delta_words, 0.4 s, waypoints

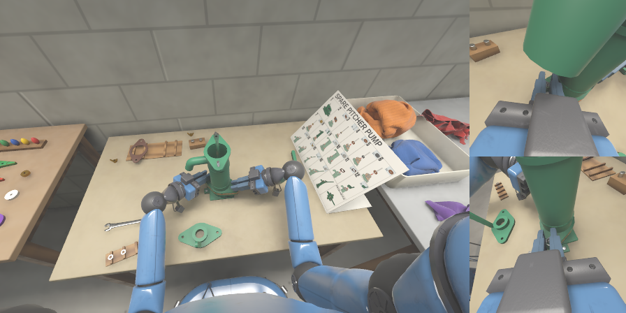R 1 639 376, -88 47 3, 3 0 100, 12. L -116 639 423, 63 34 70, 75 0 -67, 12. Base. Camera 716, 0 78 63, 100 0 0

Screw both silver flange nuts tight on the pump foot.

R left 1 down 2 away 1 cw 34 close 3 L down 2 away 2 cw 34 close 3 B501499500
